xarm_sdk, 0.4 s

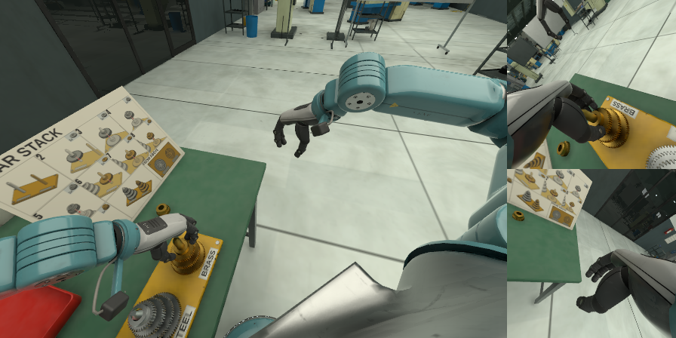R 438 -301 202, 0 1 -100, 98 17 0, 42, tips 15 18 124, 24 75 125, 6 75 125. L 370 34 91, 0 0 -100, -41 91 0, 35, tips 14 -21 124, 23 -71 125, 5 -71 125. Base. Camera 153 -38 523, 60 -32 -73, -48 -88 0
right.set_servo_cartesian([438.0, -300.9, 201.8, 179.9, -0.3, 100.0])
right.set_gripper_position(370)
right.move_thumb(14.8, 18.3, 124.2)
right.move_index(24.3, 74.8, 125.3)
right.move_middle(6.0, 75.2, 125.2)
left.set_servo_cartesian([369.7, 33.6, 91.1, -179.9, -0.2, -155.5])
left.set_gripper_position(307)
left.move_thumb(14.5, -21.5, 124.3)
left.move_index(23.4, -71.5, 125.4)
left.move_middle(5.1, -70.9, 125.2)
base.move(0.0, 0.0, 0.0)

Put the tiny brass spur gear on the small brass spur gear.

right.set_servo_cartesian([440.5, -293.2, 198.9, 179.9, -0.3, 100.0])
right.move_thumb(14.9, 18.2, 124.2)
right.move_index(24.3, 74.7, 125.3)
left.set_servo_cartesian([370.0, 33.7, 99.6, -179.9, -0.1, -155.5])
left.set_gripper_position(360)
left.move_thumb(14.8, -19.0, 124.3)
left.move_index(23.4, -74.0, 125.4)
left.move_middle(6.3, -74.7, 125.2)
base.move(0.0, 0.1, 0.0)
